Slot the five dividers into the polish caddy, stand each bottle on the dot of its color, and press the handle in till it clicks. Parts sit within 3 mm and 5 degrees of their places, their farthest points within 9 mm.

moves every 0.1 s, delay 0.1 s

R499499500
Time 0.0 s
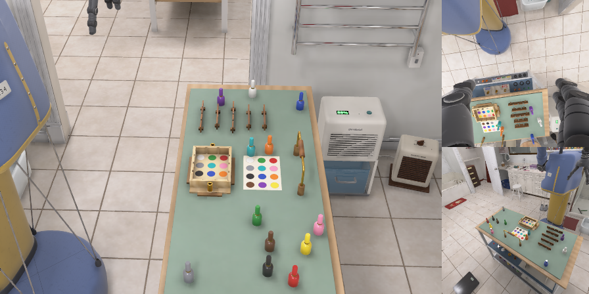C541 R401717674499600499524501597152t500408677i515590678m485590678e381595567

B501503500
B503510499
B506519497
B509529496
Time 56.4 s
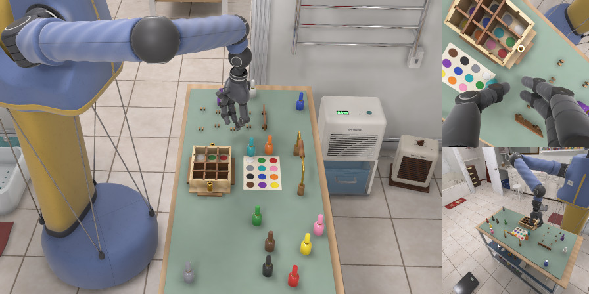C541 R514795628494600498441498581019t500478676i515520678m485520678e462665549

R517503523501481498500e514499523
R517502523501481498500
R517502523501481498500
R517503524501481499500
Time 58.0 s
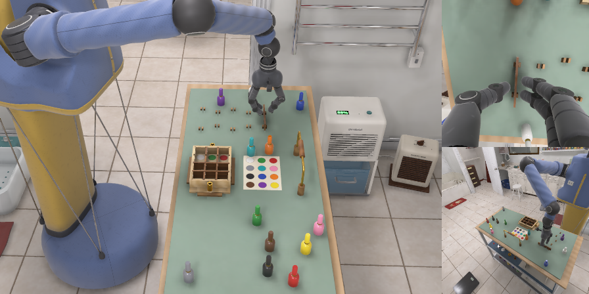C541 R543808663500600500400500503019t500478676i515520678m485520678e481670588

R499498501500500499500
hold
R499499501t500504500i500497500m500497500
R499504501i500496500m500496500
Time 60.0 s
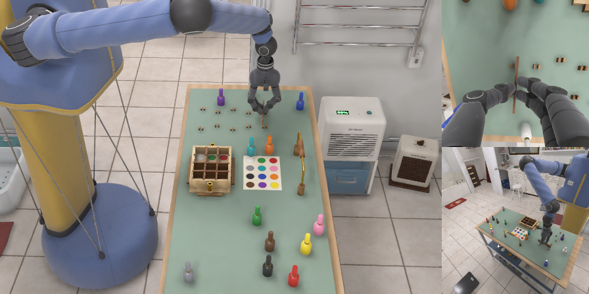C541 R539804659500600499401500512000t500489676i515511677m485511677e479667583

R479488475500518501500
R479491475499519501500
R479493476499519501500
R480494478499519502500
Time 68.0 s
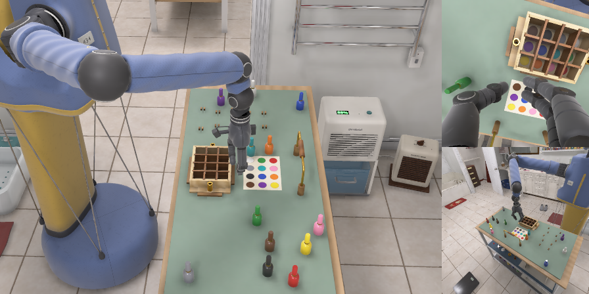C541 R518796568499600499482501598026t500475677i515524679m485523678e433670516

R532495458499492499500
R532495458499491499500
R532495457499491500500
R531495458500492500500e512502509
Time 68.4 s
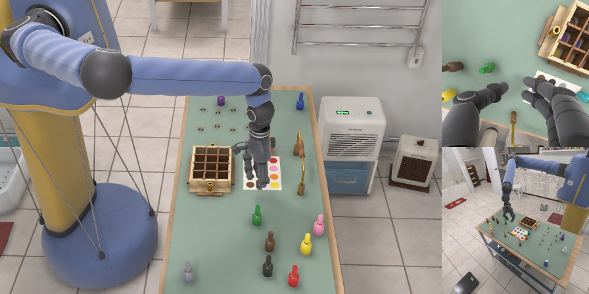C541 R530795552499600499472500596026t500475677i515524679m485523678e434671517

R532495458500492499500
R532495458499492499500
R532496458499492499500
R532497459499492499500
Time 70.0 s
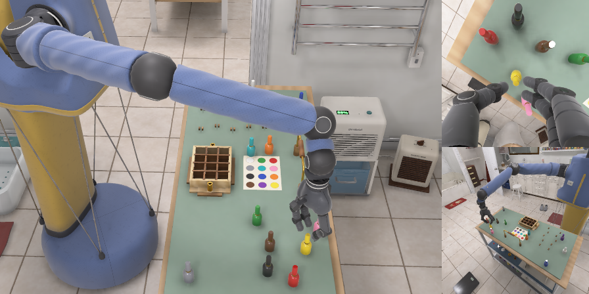C541 R564797506500600500448500585026t500475677i515524679m485523678e459685536

R499500502t500505500i500494500m500495500
R499503502
R499509502t500505500i500494500m500495500
R501515503t500505500i500494500m500495500
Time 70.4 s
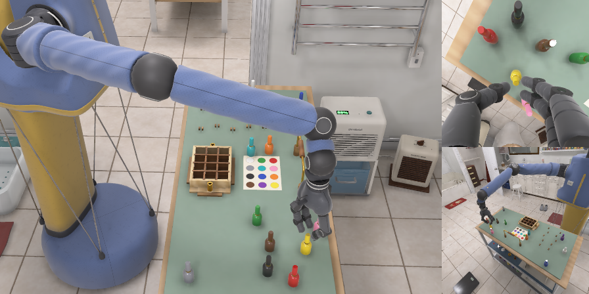C541 R565799507500600500448500585018t500479677i515519679m485520678e459685536

R501516503t500505500i500494500m500495500
R501512503t500505500m500495500
R499506502t500502499i500497499m500498499e506515504
Rt500504497i500495497m500497498e506514504
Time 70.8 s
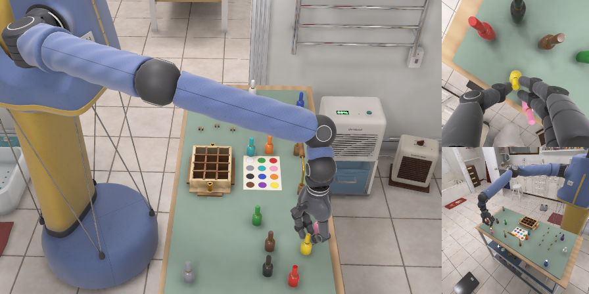C541 R566805507500600500448500585008t500484677i515515679m485514678e461689537

R499500502t500507496i500492496m500496497
R499499502t500507497i500493497
Rm500497499
R498495502
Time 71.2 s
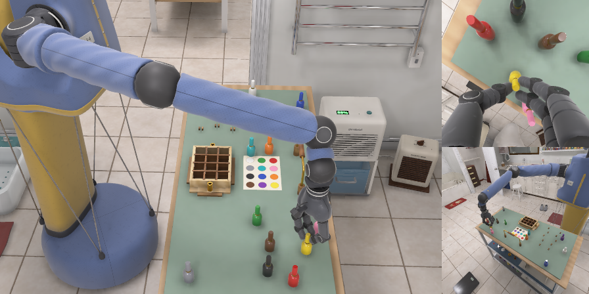C541 R565806507500600500448500585005t500485675i515514678m485510675e461691536

R499489502
R496478505i500492497
R490466512
R481462521501499501500
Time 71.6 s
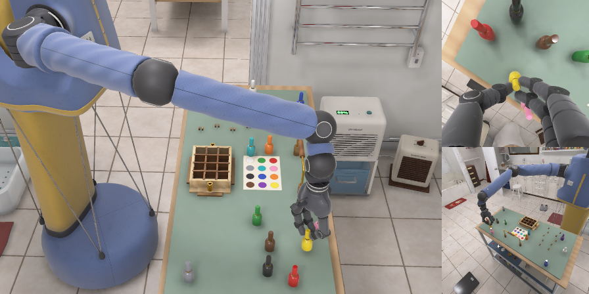C541 R565800508500600500448500585004t500485675i515515678m485509675e460688536

R473467530
R468476536
R466484539e477483482
R465491541501501502500
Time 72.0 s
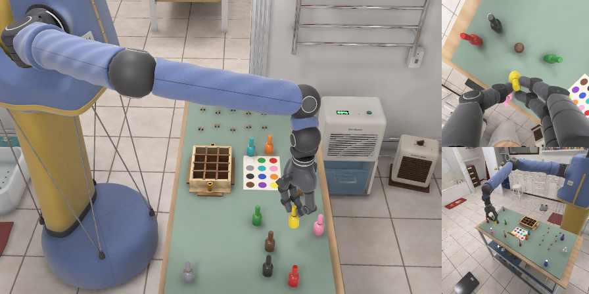C541 R554788521500600500447500585004t500485675i515515678m485509675e448676527

R464494542
R464496543502500502500
R464498542
R464499542e486497490
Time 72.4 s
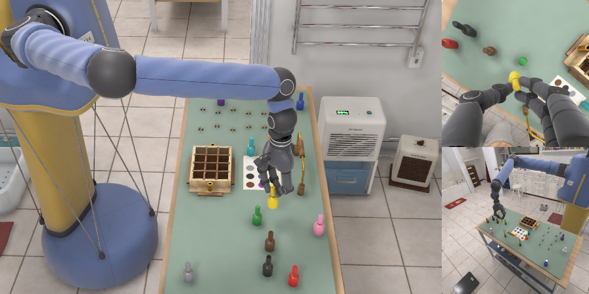C541 R537786539498600501448498585004t500485675i515515678m485509675e435671517

R463500542501500502500
R463499542
R464500542501500502500
R464502542502500502500
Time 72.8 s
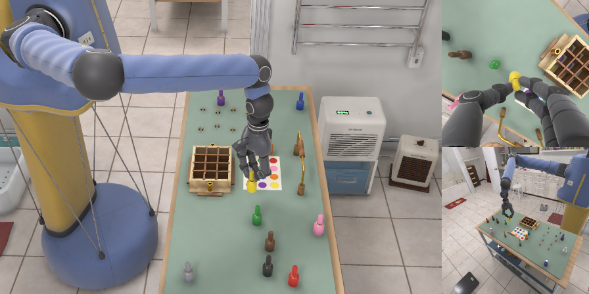C541 R524786554497600500448498585004t500485675i515515678m485509675e430669514

R464503542502500502500e495502496
R465506541e497502497
R467508539501500502500e500505498
R474510530e502509498
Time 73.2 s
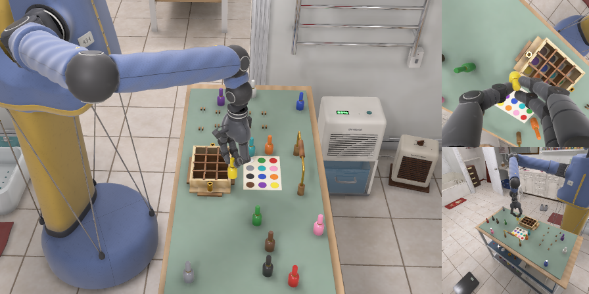C541 R510788570496600501447497585004t500485675i515515678m485509675e427669512

R484512519e503511498
R492509509e502508498
R497504504
hold
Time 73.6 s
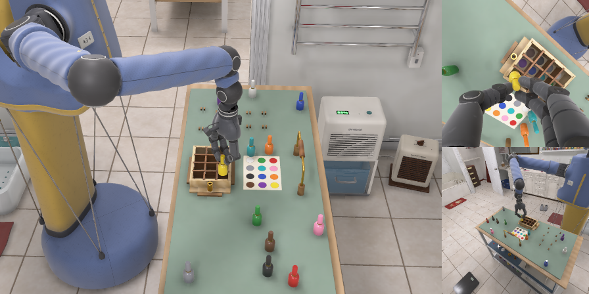C541 R504793577494600502448495585004t500485675i515515678m485509675e428672512

hold
hold
hold
R499503502501500499500
R498508502
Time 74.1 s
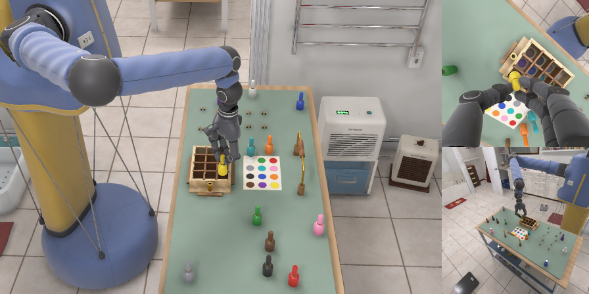C541 R504793577495600503448495585004t500485675i515515678m485509675e428672511

R498513502
R499515502
R499516502
R499515501
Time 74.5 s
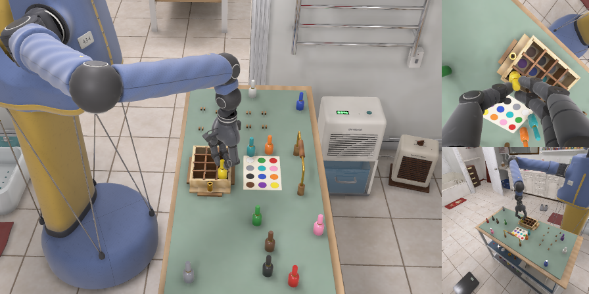C541 R503799577495600503448495585004t500485675i515515678m485509675e429675511

R499512501
R499508501500500499500
hold
hold
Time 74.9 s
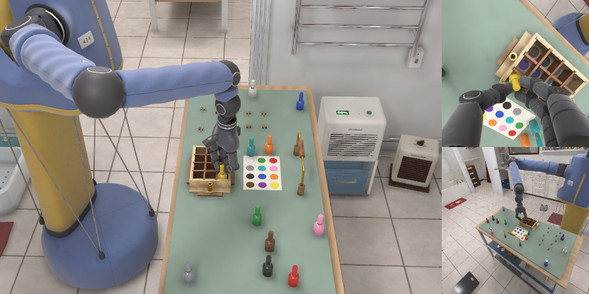C541 R503804577495600503447495585004t500486675i515515678m485509675e430679510

R500499502t500504499i500491497
hold
Rt500503499i500493497
Rt500502499i500498499
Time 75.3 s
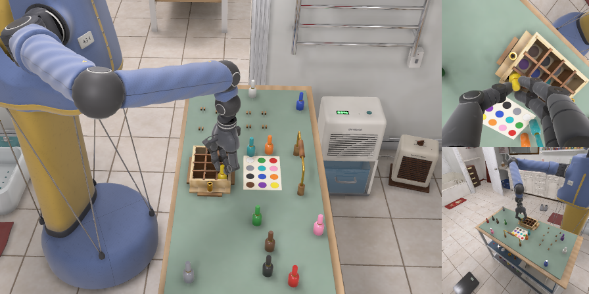C541 R503804578496600503447495585004t500485675i515514678m485509675e430679510

Rt500500499i500501500m500501500
Rt500498500i500502500m500502500
Rt500497500i500503500m500504500
Rt500496500i500504500m500505500
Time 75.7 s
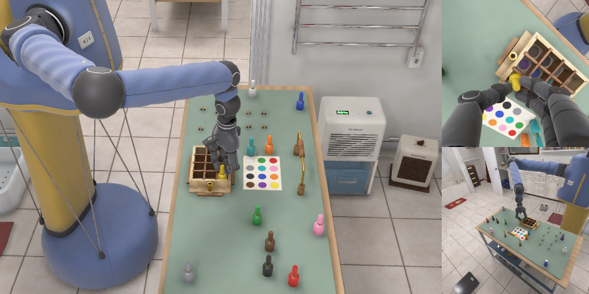C541 R503804577496600503447495585008t500483675i515517678m485511675e430679510

Rt500493501i500507500m500510502
Rm500509502
Rt500496501m500508502
Rt500498501i500501500
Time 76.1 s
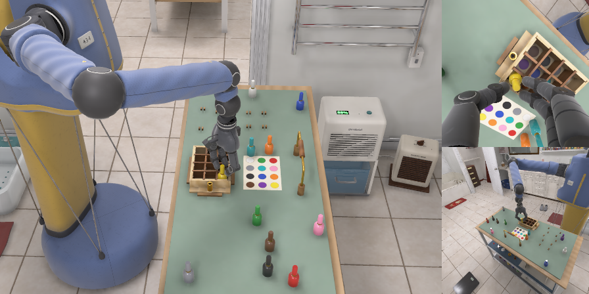C541 R503804578496600503447495585022t500477676i515523678m485520677e430679510

Rm500503501
Rt500499500
R499498501
R499492501e499495501
R499484504
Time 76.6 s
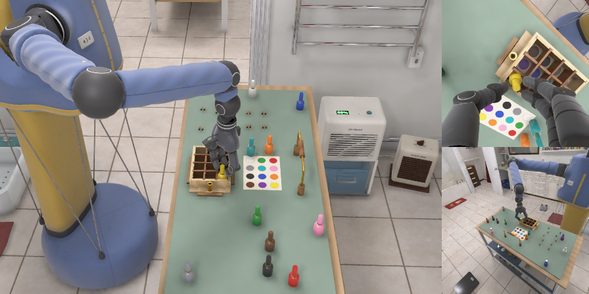C541 R503804577496600503447495585025t500475677i515524678m485523678e430679510

R499476515
R499473528
R499477541
R499484551e524490522
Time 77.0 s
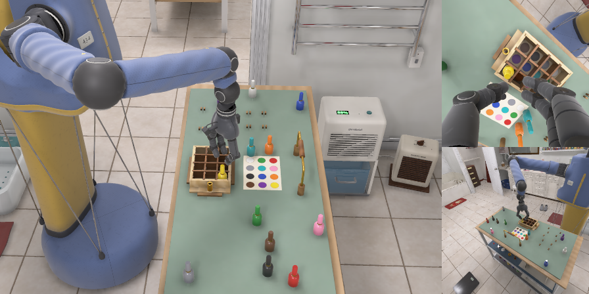C541 R503795585496600503447495585026t500475676i515524678m485523678e431674513

R499491556500500500500e528492526
R499493558500500499500
R498496557
R498498557
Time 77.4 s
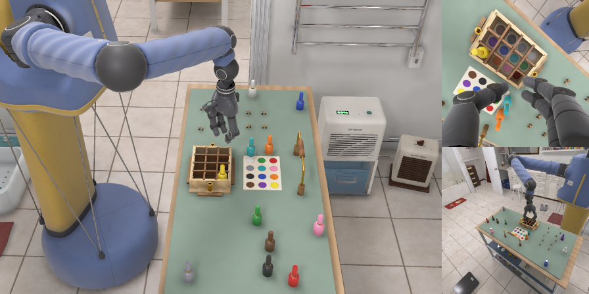C541 R503791611497600502448496585026t500475676i515524678m485523678e445670526

R499499557500500500500e532499534
R499499557500500499500e531498536
R498498558500500499500e530500537
R498498558500500499500e529502538
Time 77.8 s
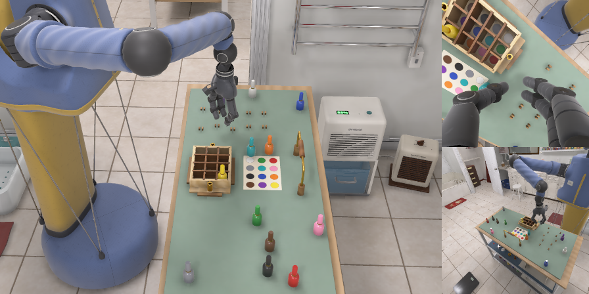C541 R503791634498600501448498585026t500475676i515524678m485523678e459669542

R498499557e528503540
R499499557e527503541
R499500557500500499500e526503543
R499500557e524503544
